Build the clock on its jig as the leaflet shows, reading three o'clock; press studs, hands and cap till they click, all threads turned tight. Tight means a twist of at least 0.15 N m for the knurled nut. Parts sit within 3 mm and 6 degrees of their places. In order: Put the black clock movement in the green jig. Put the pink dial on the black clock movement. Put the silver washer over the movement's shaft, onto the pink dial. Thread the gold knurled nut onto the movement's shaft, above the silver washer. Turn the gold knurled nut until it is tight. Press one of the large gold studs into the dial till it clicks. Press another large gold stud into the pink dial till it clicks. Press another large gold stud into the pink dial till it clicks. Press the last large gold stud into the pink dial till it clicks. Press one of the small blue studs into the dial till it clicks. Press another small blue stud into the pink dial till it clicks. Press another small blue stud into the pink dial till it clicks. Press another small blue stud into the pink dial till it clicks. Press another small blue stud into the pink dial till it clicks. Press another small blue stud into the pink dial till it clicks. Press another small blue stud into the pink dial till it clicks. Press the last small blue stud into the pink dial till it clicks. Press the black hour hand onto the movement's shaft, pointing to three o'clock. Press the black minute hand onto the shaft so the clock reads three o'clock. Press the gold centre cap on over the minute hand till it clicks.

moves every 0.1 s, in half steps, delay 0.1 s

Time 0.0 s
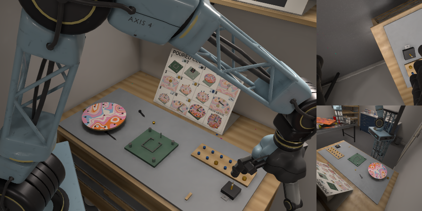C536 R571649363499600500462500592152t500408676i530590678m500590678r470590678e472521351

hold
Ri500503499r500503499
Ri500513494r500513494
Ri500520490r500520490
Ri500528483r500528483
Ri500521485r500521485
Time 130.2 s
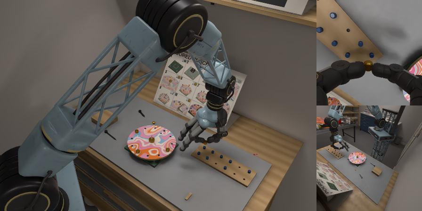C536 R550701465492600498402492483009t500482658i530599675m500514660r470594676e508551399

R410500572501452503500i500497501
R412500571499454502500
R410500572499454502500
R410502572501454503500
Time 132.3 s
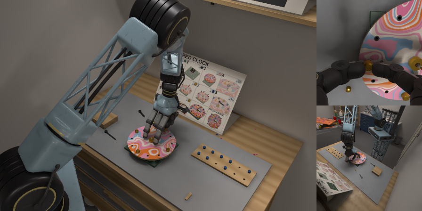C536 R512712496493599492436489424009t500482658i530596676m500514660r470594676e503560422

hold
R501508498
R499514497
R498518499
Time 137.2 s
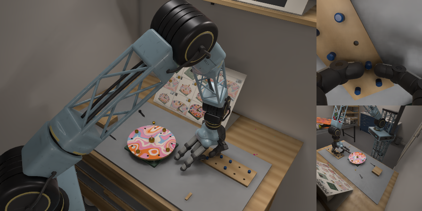C536 R556721461500600499406499465014t500480657i530624657m500517660r470625657e516561402

hold
Rt500503500m500497500
Rt500505500m500495500
hold
Rt500504500m500495500
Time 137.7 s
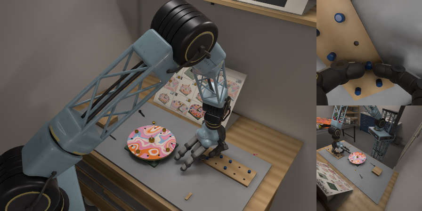C536 R556721461500600499406499465010t500482657i530624657m500515660r470625657e516561402

Rt500503500m500495500
Rt500499500m500499500
Rt500503498i500497503m500493496r500496503
Rt500507495i500493506m500487491r500493506
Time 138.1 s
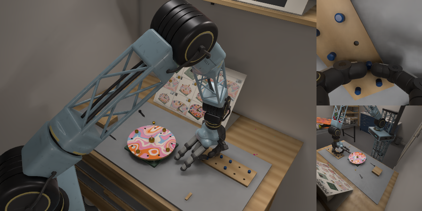C536 R556721461500600499406499465005t500484658i530624657m500512661r470625657e516561402

Rt500511493i500493506m500483488r500493506
Ri500492506m500483489r500492506
R500492500t500512493i500492506m500482489r500492506
R500480500i500492506r500492506
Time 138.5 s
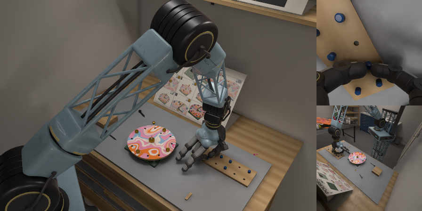C536 R556721461500600499406499465004t500484658i530617663m500512660r470617663e516561402

R493460500i500492505r500492505
R482442502i500492505r500492505
R458438505i500492505r500492505
R428446510i500492505r500492505e447446500
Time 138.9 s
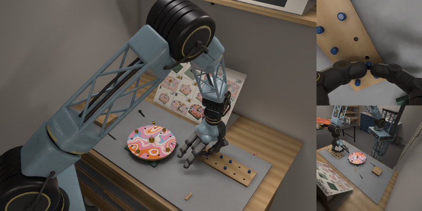C536 R555714461500600499406500465004t500484658i530607670m500512660r470607670e512556400

R407462512e441450509
R398476516e444458515
R396490515e449468519
R395496513e451472523
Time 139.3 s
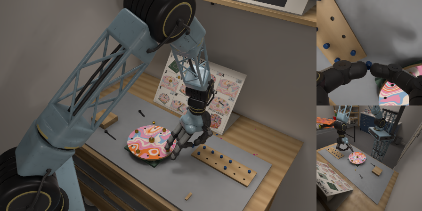C536 R538705463500600499406500465004t500484658i530599675m500512660r470599675e501545401

R393500512e451476523
R393500512e451478523
R393500515e453480524
R393500515e452480525
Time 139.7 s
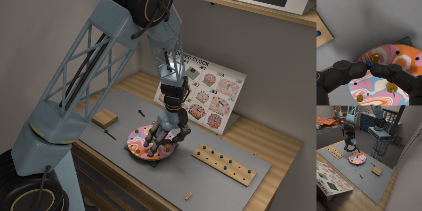C536 R516705466500600499406500465004t500484658i530599675m500512660r470599675e490540406

R393500515e449482526
R393500512e449484526
R397502513e452488525
R405510513e456494530
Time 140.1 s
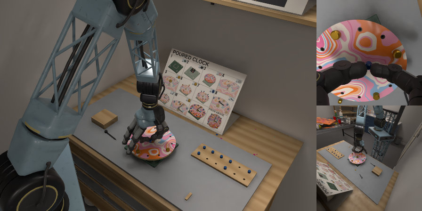C536 R494705469501600499406500465004t500484658i530599675m500512660r470599675e479536412

R426520510e469504532
R455528506e488510533
R482526502e500512524
R496514499e504508512
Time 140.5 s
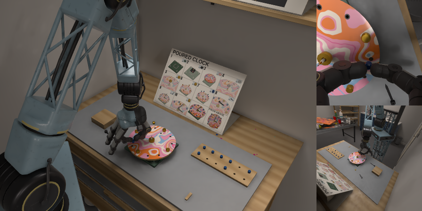C536 R478708471501600499406500465004t500484658i530599675m500512660r470599675e472536419

R498504499502500501500e502502501
R500498500
Rt500513491m500483490
hold
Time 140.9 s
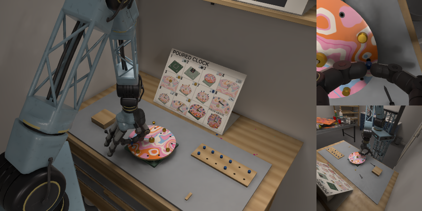C536 R477710471500600500406500465004t500484658i530599675m500512660r470599675e472537420

hold
R501504498
R501506498
R501510498
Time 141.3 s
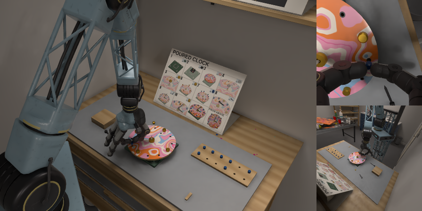C536 R477710471500600500406500465004t500484658i530599675m500512660r470599675e472537420

R500510500
R500508500
hold
hold
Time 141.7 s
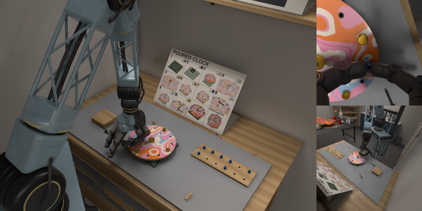C536 R478712471500600499406500465004t500484658i530599675m500512660r470599675e473538422

hold
R500506500
R498514499
R498518499
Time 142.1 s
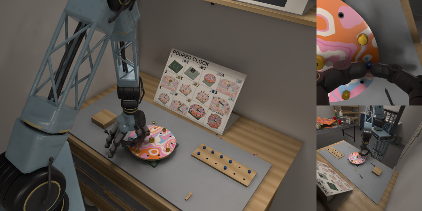C536 R478713471500600500406500465004t500484658i530599675m500512660r470599675e473539422

R498518499
hold
Rt500511494m500481489
R498504499
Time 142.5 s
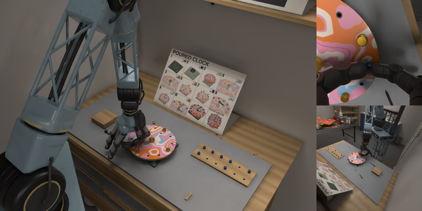C536 R478714471500600500406500465005t500485657i530599675m500513659r470599675e473539423

R498494499
R500494500
hold
hold
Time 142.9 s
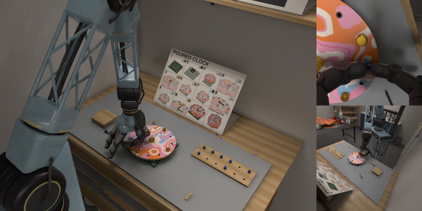C536 R478713471500600500406500465004t500484658i530599675m500512660r470599675e473539422

Rt500509495m500486492
Rt500503498m500495497
Rt500499500m500501500
hold
Rt500498500
Rt500497500i500505497m500503500r500505497
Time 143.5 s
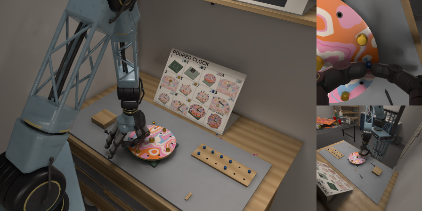C536 R478713471500600500406500465005t500484658i530599675m500512660r470599675e473539422

Rt500497500i500514491m500504500r500514491
Ri500515490m500504500r500515490
Ri500515489r500515489
Ri500513490r500513490
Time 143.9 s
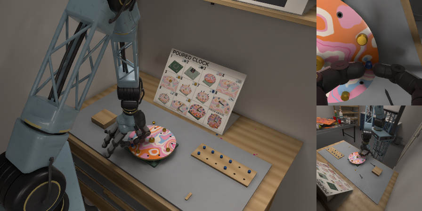C536 R478713471500600500406500465012t500481658i530612667m500516660r470612667e473539422

R498498499i500510492r500510492
R498486499
R503470499500502500500
R516452498500510500500r500502499
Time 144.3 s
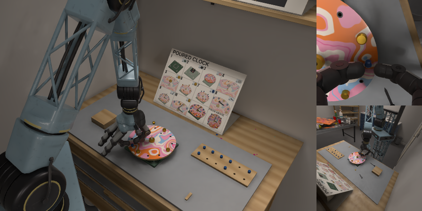C536 R477710471500600500406500465013t500481657i530623658m500517660r470623658e472537420

R534444496500518500500i500501499
R561452495500534500500
R587466496499550502500
R604482495499560502500
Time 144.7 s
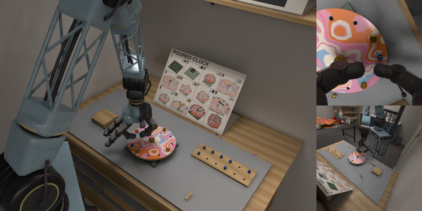C536 R486701470500600500402500483013t500481657i530624657m500517660r470625657e472533413

R607492495500562500500
R605498494500562500500
R605500494498560499500e522516510
R607500495498560499500
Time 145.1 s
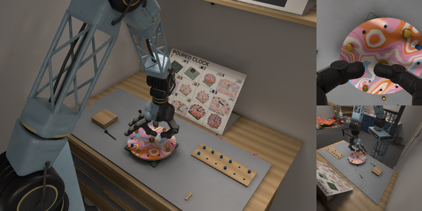C536 R508700470499600499404499527013t500481657i530624657m500517660r470625657e478535410

R606498496499562497500
R607500495501562498500
R607502495501560498500
R603510494501558498500
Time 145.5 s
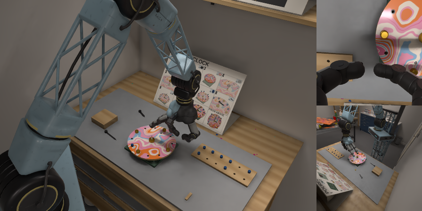C536 R530700469499600499425500566013t500481657i530624657m500517660r470625657e484539412

R594518496499554497500
R568534495498540499500
R538548497500522500500
R516554498501508498500
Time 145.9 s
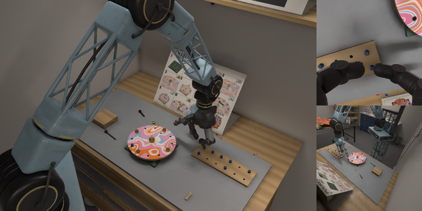C536 R547705468499600499451501587013t500481657i530624657m500517660r470625657e492547416

R503552499
R499544502e509524523
R498534499e507518519
R498520499
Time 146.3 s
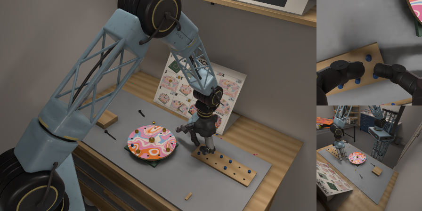C536 R548715468499600499453500588013t500481657i530624657m500517660r470625657e497553420

hold
R500500500
hold
R500500500
R501510498
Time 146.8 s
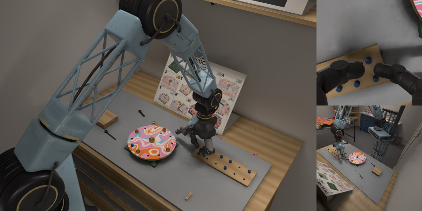C536 R548716468500600499453500588013t500481657i530624657m500517660r470625657e497554422

R501518498
R500522500
R500516500
R498508499
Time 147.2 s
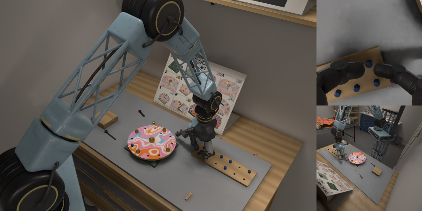C536 R548720468499600499453500588013t500481657i530624657m500517660r470625657e499556423

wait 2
R500500500
Rt500502500m500498500
Rt500505500m500495500
hold
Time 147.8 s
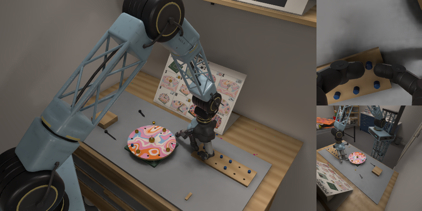C536 R548721468500600499453500588012t500481657i530624657m500517660r470625657e499557423

Rt500504500m500495500
Rt500504500m500495500
Rt500500499m500497498
Rt500504497i500496504m500490494r500497503
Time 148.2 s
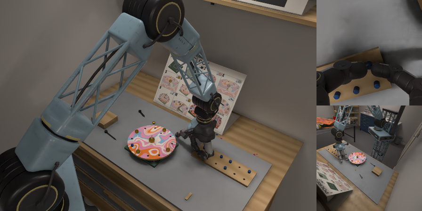C536 R548721468500600499453500588004t500485658i530624657m500513661r470625657e499557423

Rt500509494i500493506m500483489r500493506
R500498500t500511493i500493506m500482488r500492506
R500486500t500512493i500492506m500481488r500492506
R498470499i500492506r500492506
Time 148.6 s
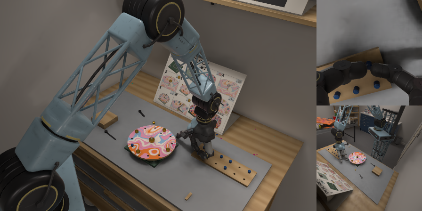C536 R548720468500600499453500588004t500484658i530619662m500512660r470619662e499557423

R492448502i500492506r500492505
R481434504i500492505r500492505
R457428510500496500500i500492505r500492505
R432434515500494500500i500492505r500492505
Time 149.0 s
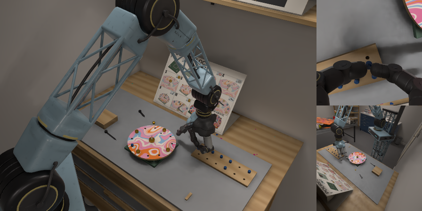C536 R547711468500600499453500588004t500484658i530609669m500512660r470608669e494551420

R413450519500492500500i500492505r500492505
R402466521499492502500r500493504
R399480521499492502500
R396488522499492502500
